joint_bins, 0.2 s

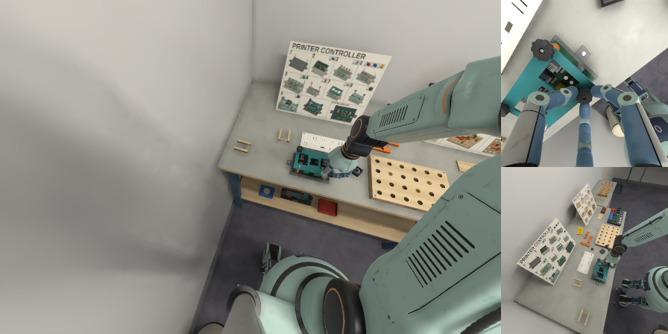R joints -1 19 123 1 30 165, 387 6 73, 0 1 -100, -97 -25 0, 23, tips 0 -20 147, 18 10 147, -16 9 146. Torso joints 288. Base. Camera 32 227 669, 44 13 -89, 28 -96 0

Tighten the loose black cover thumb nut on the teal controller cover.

128 128 128 128 128 128 58 128 125 128 130 130 128 125 130 128 128 128 128 128
